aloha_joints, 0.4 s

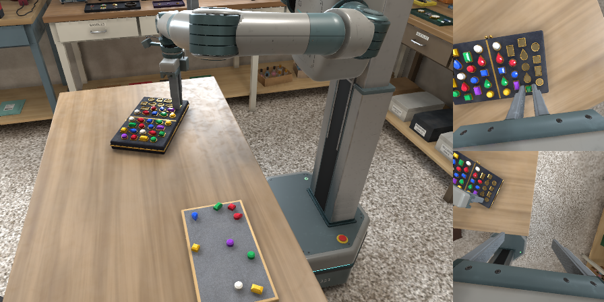R joints 121 52 -94 122 -63 97 -108, 460 -249 259, 0 0 -100, 0 -100 0, 128. L joints 100 18 -105 103 -83 77 61, 559 18 47, 0 0 -100, -37 -93 0, 19. Torso joints 662. Base. Camera 616 1064 629, -17 -78 -60, -98 21 0
[1.745, 0.311, -1.828, 1.795, -1.453, 1.338, 1.066, 0.15, 2.108, 0.900, -1.641, 2.133, -1.102, 1.688, -1.892, 1.00, 0.662, 0.000, 0.000, 0.000]

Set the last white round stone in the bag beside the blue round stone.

[1.770, 0.335, -1.814, 1.811, -1.429, 1.357, 1.055, 0.15, 2.108, 0.900, -1.641, 2.134, -1.102, 1.687, -1.891, 1.00, 0.662, 0.000, 0.000, 0.000]
